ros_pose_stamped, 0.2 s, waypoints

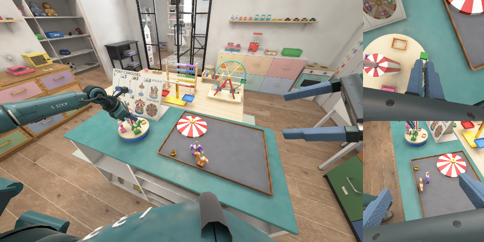R 364 -178 399, 35 73 -58, 94 -29 20, 110. L 539 346 158, 42 -31 -85, -68 -73 -7, 5. Base. Camera 112 16 558, 74 14 -66, 19 -98 0
right_pose: {position: {x: 0.3643, y: -0.1785, z: 0.3985}, orientation: {x: -0.690, y: -0.563, z: -0.413, w: 0.193}}
right_gripper: {position: 0.1100}
left_pose: {position: {x: 0.5389, y: 0.3464, z: 0.1577}, orientation: {x: 0.893, y: -0.358, z: 0.265, w: 0.070}}
left_gripper: {position: 0.0054}
base: {forward: 0.0000, left: 0.0000, turn_left: 0.000}

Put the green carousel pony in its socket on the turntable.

left_pose: {position: {x: 0.5395, y: 0.3509, z: 0.1571}, orientation: {x: 0.891, y: -0.353, z: 0.271, w: 0.085}}
left_gripper: {position: 0.0000}
